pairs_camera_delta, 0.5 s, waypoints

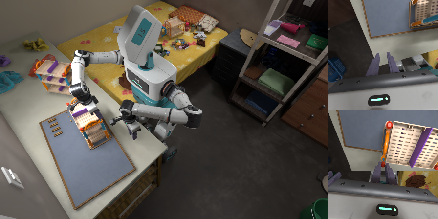R -386 38 1128, 12 51 85, -59 -65 47, 16. L -179 147 1079, -3 60 80, -59 -65 47, 27. Base. Camera 1218, 3 -60 -80

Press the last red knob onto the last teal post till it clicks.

R: position x=-8 y=+13 z=+7 rotation rx=+0.0 ry=+0.3 rz=+0.7 grip=-15 | L: position x=+0 y=+0 z=+0 | base forward=+0 left=+0 turn_left=+0.0
